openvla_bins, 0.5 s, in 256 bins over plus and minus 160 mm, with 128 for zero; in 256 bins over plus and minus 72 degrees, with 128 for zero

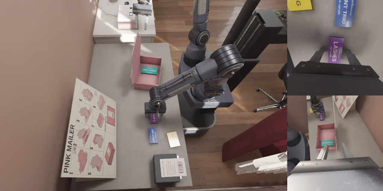R -17 -408 963, -11 96 25, -99 -13 6, 44. L 59 115 936, -1 51 86, -100 3 -3, 75. Base. Camera 878, 1 -51 -86

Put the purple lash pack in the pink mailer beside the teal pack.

128 128 128 128 128 128 103 128 129 128 128 128 128 85 128 128 128
